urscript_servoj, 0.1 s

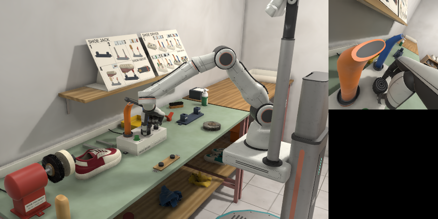R joints -41 33 91 -68 85 114, 616 272 93, 22 1 -98, 29 -96 5, 27, tips 15 33 176, 21 100 178, 9 64 89, -14 60 80, -31 59 73. Torso joints 465. Base. Camera -459 1454 762, 59 -74 -32, -78 -63 0
servoj([-0.7211, 0.5713, 1.5842, -1.1872, 1.4755, 1.9902])
rq_move(204)
set_thumb([0.015, 0.033, 0.176])
set_index([0.021, 0.100, 0.178])
set_middle([0.009, 0.064, 0.089])
set_ring([-0.014, 0.060, 0.080])
set_little([-0.031, 0.059, 0.073])
set_torso([0.465])
set_base([0.000, 0.000, 0.0000])

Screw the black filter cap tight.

servoj([-0.7298, 0.6370, 1.4925, -1.1990, 1.6192, 2.0737])
rq_move(232)
set_thumb([0.025, 0.059, 0.170])
set_index([0.025, 0.073, 0.171])
set_ring([-0.014, 0.061, 0.079])
set_little([-0.030, 0.059, 0.073])
set_base([0.000, 0.000, -0.0003])
